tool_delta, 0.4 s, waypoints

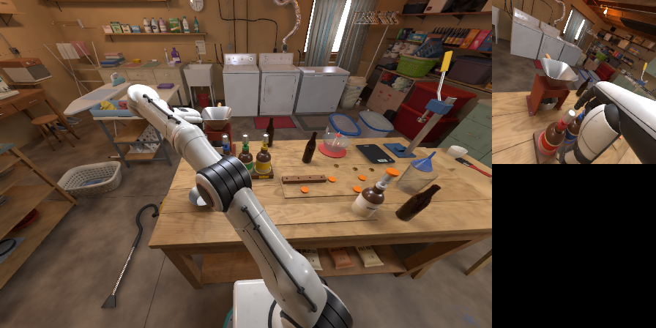R -261 432 697, 0 98 20, 67 -15 73, 68, tips 22 6 177, 21 127 178, 9 62 105, -14 57 94, -30 55 85. Base. Camera 747, 0 66 75, 100 0 0

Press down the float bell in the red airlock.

R496499516500500500501t500500500i500500500m500500500r500500500l500501500
